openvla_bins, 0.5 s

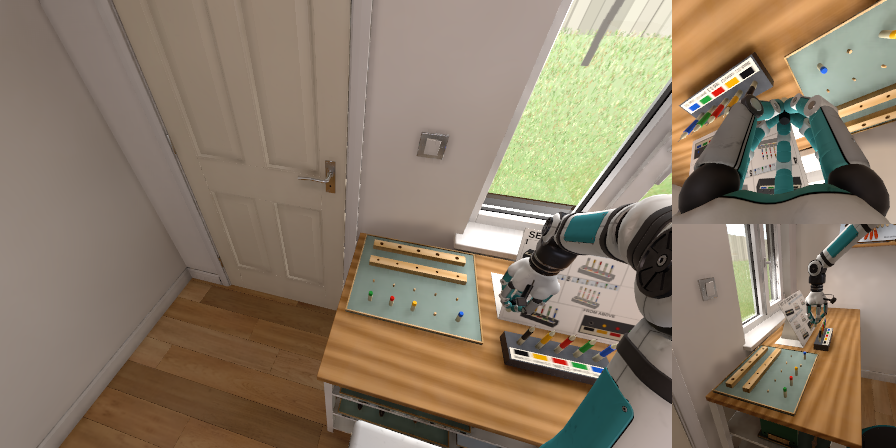R 456 202 735, 0 73 68, 13 -68 72, 9, tips 0 -12 146, 13 -4 147, 8 10 147, -7 10 147, -11 -4 147. Base. Camera 845, 0 -73 -68

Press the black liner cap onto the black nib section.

175 143 108 128 128 128 0 128 128 128 128 128 128 128 128 128 128 128 128 128 128 128 128 128 128
